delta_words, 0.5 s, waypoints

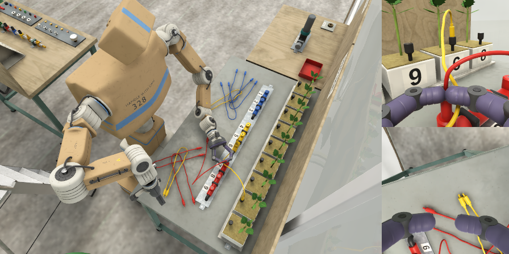R -141 1044 310, 6 100 -4, -62 7 78, 18, tips 0 -18 130, 0 17 130. L 174 1154 504, 36 2 -93, -93 -1 -36, 0, tips 0 8 131, 0 -7 132. Base. Camera 2083, 0 85 52, 100 0 0

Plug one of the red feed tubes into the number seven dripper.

R right 0 close 1t500499500i500500500 L left 2 down 1 away 5 tipaway 0 open 12t500509500i500491498 B500500500
